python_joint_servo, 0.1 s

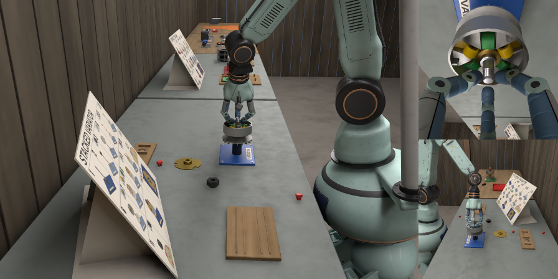R joints 15 -3 136 -33 37 42, 274 -168 119, -1 -37 -93, 87 -47 18, 18, tips 0 -18 147, 15 10 147, -13 7 146. Torso joints 192. Base. Camera 306 1012 512, 5 -93 -37, -100 -5 0
arm.servo_j([0.253, -0.060, 2.372, -0.568, 0.640, 0.736])
arm.gripper.move(0.018)
arm.move_thumb(0.000, -0.018, 0.147)
arm.move_index(0.015, 0.010, 0.147)
arm.move_middle(-0.013, 0.007, 0.146)
torso.move(0.192)
base.move(0.000, 0.000, 0.000)

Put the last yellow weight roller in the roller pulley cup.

arm.gripper.move(0.019)
arm.move_thumb(0.000, -0.017, 0.147)
arm.move_index(0.016, 0.010, 0.147)
